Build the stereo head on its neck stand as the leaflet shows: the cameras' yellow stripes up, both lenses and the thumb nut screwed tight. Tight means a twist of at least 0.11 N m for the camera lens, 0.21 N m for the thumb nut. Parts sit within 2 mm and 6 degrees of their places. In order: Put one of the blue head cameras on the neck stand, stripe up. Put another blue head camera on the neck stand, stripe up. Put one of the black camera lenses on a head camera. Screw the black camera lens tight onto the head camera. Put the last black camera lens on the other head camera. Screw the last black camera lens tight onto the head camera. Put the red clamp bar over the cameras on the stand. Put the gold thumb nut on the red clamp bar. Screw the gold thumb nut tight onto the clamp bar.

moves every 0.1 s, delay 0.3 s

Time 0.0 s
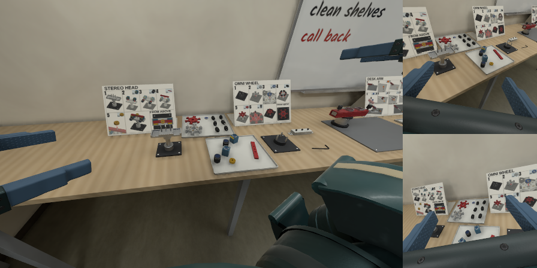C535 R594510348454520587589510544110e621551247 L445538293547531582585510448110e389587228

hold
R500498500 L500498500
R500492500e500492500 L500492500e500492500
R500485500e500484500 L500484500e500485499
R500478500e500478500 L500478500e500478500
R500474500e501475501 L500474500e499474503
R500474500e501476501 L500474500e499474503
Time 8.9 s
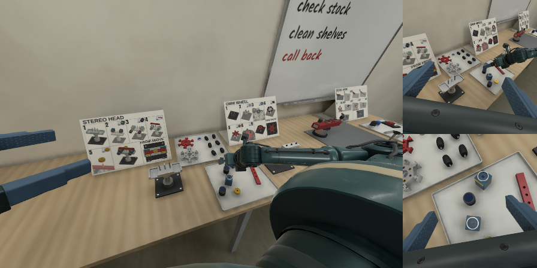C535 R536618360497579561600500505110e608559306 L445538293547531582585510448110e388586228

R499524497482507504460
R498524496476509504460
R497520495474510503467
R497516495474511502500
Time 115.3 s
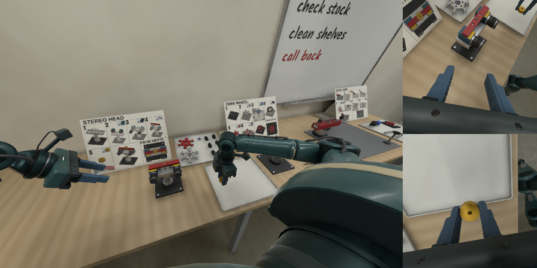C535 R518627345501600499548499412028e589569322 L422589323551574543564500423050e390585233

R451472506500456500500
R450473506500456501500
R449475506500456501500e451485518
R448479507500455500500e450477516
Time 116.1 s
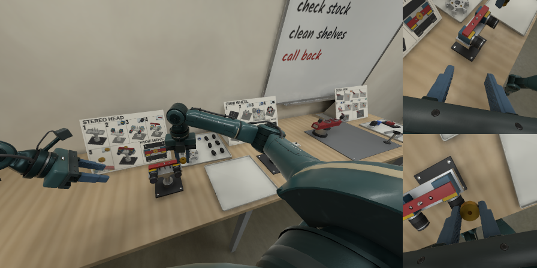C535 R475604351502600499597498525028e547564338 L422589323551574543564500423050e390585234

R476512503
R488510502501499501500 L500500500
hold
R500501500500500500500
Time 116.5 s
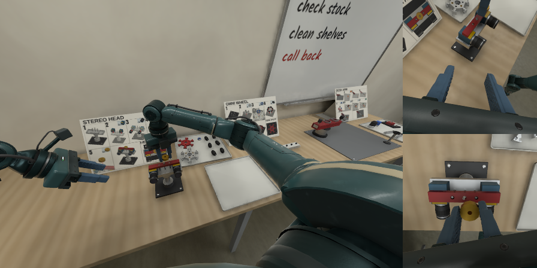C535 R460606353502600499584499554028e532562337 L422589323551574543564500423050e390585234

hold
hold
R501503500
R501506500
R501507500
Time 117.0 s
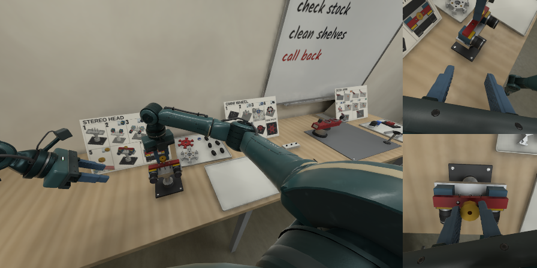C535 R459607353501600500584499554028e531563337 L422589323551574543564500423050e390585234

R500505501
R500503501
R500503500
R500503500
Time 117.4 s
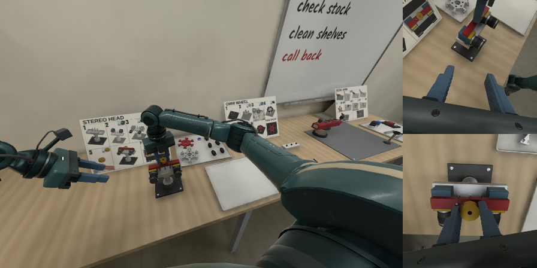C535 R459609353502600500584499554028e531564337 L422589323551574543564500423050e390585234

R500502500500504500500
R500502500500523500500
R500502500499544500500
R500502500500554500500
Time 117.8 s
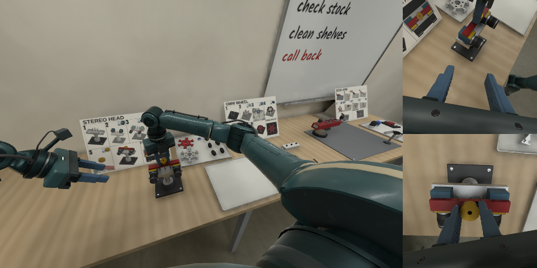C534 R459610353501600500585499552028e531564337 L422589323551574543564500423050e390585234

R500502500500556500500
R500502500500556500500
R500502500500556500500e499506498
R500502500500556501500
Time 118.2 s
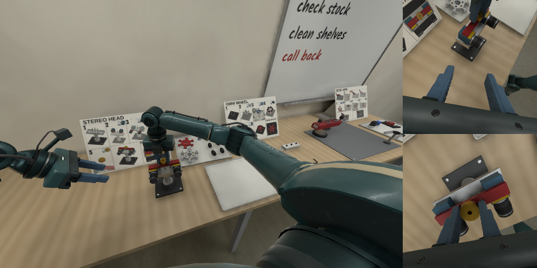C534 R459610353501600500599499483028e530567336 L422589323551574543564500423050e390585234

R500502500500557500500
R500502500500557500500
R500502500500556500500
R500502500500556500500e499506497
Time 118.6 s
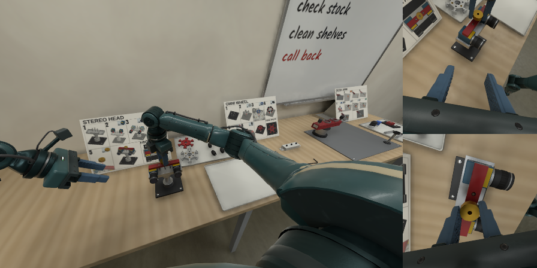C535 R459610353501600500555499416028e530570335 L422589323551574543564500423050e390585234

R500502500500556500500e501499500
R500502500500556500500
R500501500500557501500e501501500
R500501500500557501500e502500501
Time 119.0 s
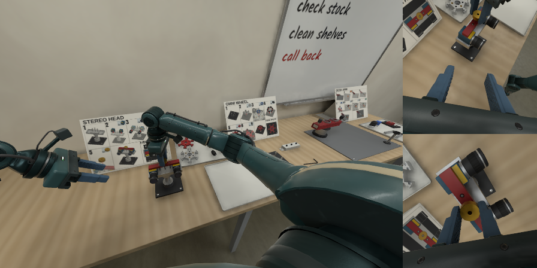C534 R459610353501600500476500403028e529572334 L422589323551574543564500423050e390585234

R500501500500556500500e501500500
R500501500500555500500e501498501
R500501500500556501500
R500501500500556501500e500501500
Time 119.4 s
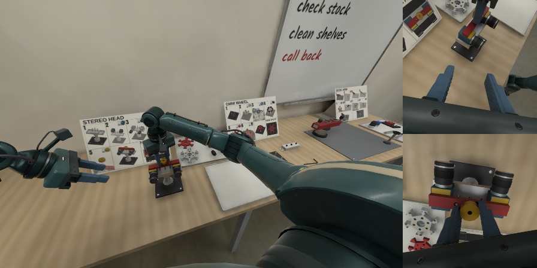C535 R459610353501600500412501453028e529572334 L422589323551574543564500423050e390585234

R500501500500555501500e500500500
R500501500500555501500e500501500
R499501500500556501500e501499501
R500501499500556501500
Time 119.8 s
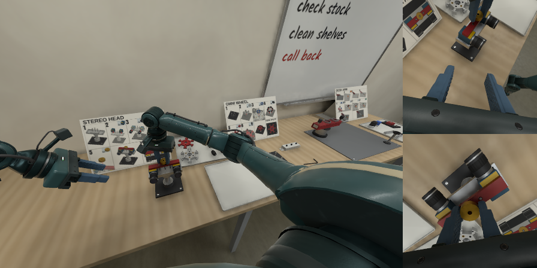C535 R459611353501600500405501533028e529572334 L422589323551574543564500423050e390585234

R500501499500556501500
R500501499500556500500e497508496
R500500499500552500500
R500498500500532500500
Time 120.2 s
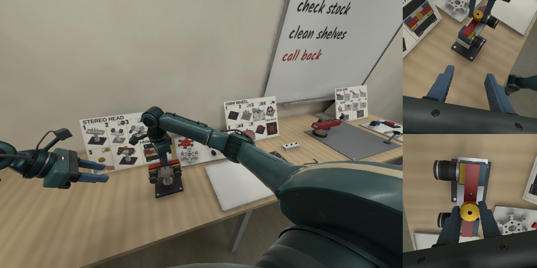C535 R459610353501600500460500592028e528573333 L422589323551574543564500423050e390585234

R500496500500512500500
hold
hold
R500496500500500500514
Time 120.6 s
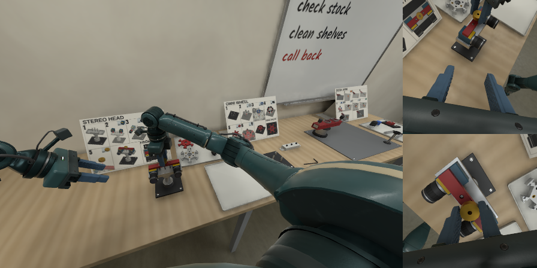C535 R459610353502600500509500600028e528575332 L422589323551574543564500423050e390585233

R500496500500500500509
hold
hold
hold
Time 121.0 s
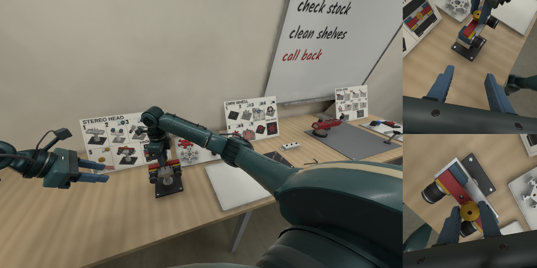C535 R459609353501600500509500600037e527574332 L422589323551574543564500423050e390585234

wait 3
R500502500500476500500
R500503500500452501500
R500502500500443501500
R500501500500442500500e504489505
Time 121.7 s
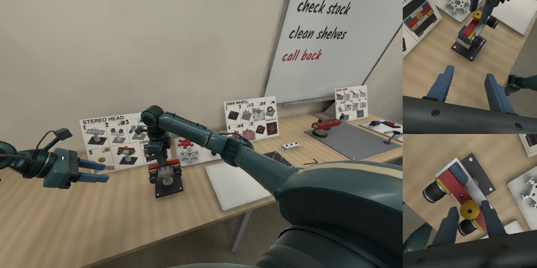C535 R459609353502600500505500600037e528574333 L422589323551574543564500423050e390585234

R500500500500442500500
R500500501500442500500
R500500500500442500500
R500500500500442500500
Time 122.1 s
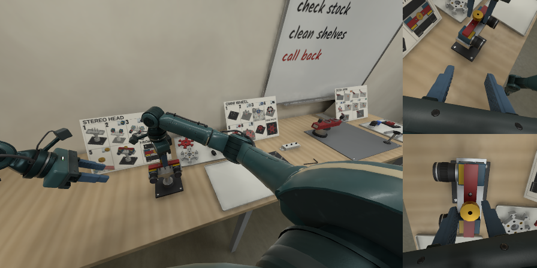C535 R459611353501600500429501570037e530571335 L422589323551574543564500423050e390585234

R500500500500442500500
R500500500500443499500e501489504
R500500500500443500500
R500500500500442500500
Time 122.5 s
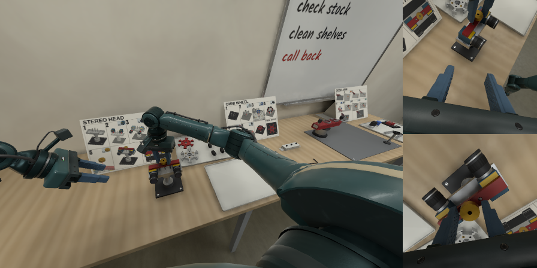C535 R459611353501600500400501492037e530568336 L422590323551574543564500423050e390585233

R500500500500442500500
R500499500500442500500
R500500500500442500500
R500500500500442500500
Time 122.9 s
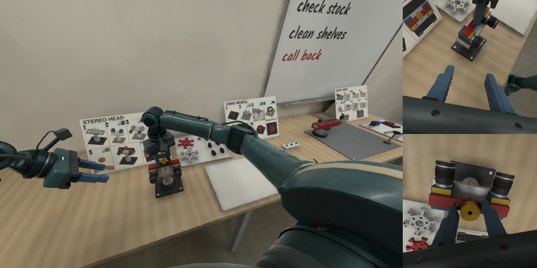C535 R459610353501600500441500419037e531564337 L422589323551574543564500423050e390585234

R500500500500442500500e502492502
R500500500500442500500
R500500500500442500500
R500500500500443500500
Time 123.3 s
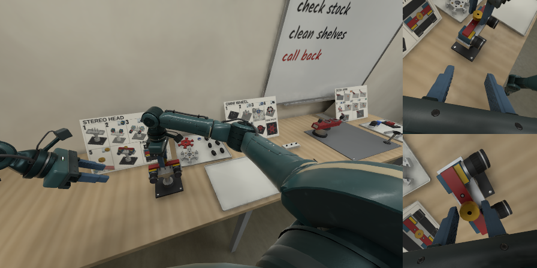C535 R459610353501600500523499403037e532562338 L422589323551574543564500423050e390585234

R500500500500443500500
R500500500500442500500
R500500500500442500500e502494501
R500500500500442500500
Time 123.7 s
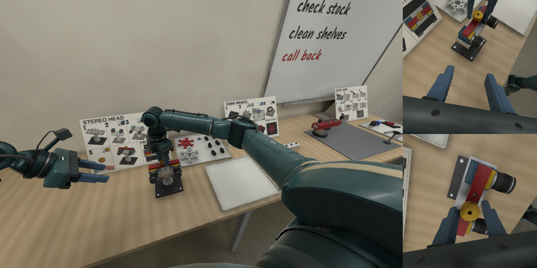C535 R459610353501600499583499444037e532560338 L422589323551574543564500423050e390585234

R500499500500442501500
R500500500500442500500
R500500500501442500500e502495501
R500500500500446500492
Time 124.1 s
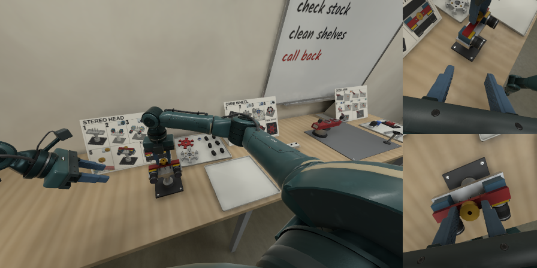C535 R459611353501600499593499537037e532558338 L422590323551574543564500423050e390585233

R500500500500466500500
R500500500500488500492
R500500500500498500492
hold
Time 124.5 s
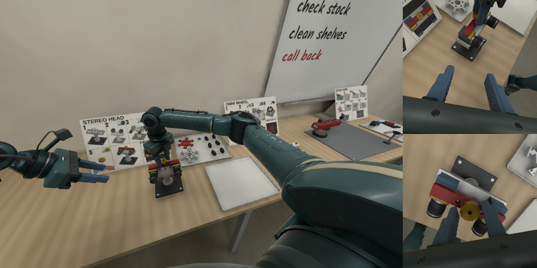C534 R459610353501600500538500592032e532557339 L422589323551574543564500423050e390585234

R500500500500500500492
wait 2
R500500500500524500500
R500500500500548500500
R500500500500557500500e500500500
